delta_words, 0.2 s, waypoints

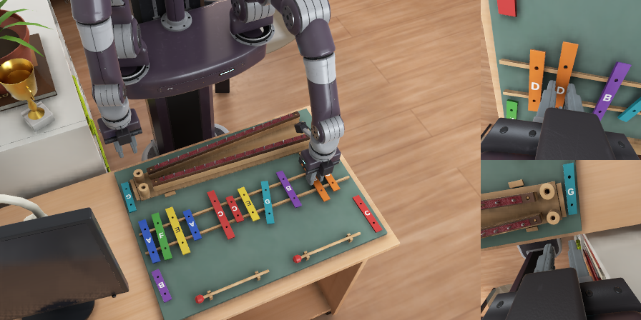R -286 1071 756, 0 100 -1, -92 0 -39, 26. L 219 1156 725, 0 100 0, -92 0 -39, 19. Base. Camera 1189, 1 83 56, 100 -1 0

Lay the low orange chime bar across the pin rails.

R right 0 L up 5 close 19 B500500500
